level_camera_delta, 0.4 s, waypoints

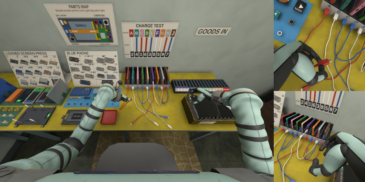R 284 425 281, -57 82 1, 3 0 100, 14, tips 14 21 91, 14 58 92, 5 37 62. L -41 530 332, 87 49 -5, 41 -78 -47, 2, tips 14 -28 90, 15 -48 92, 6 -38 52. Base. Head 0 49. Camera 1442, 0 79 62, 100 0 0

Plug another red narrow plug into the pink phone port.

R500500500500501500501t500500500i500500500m500501500 L510490540488473484498t502483490i504517487m500500500 B500500500
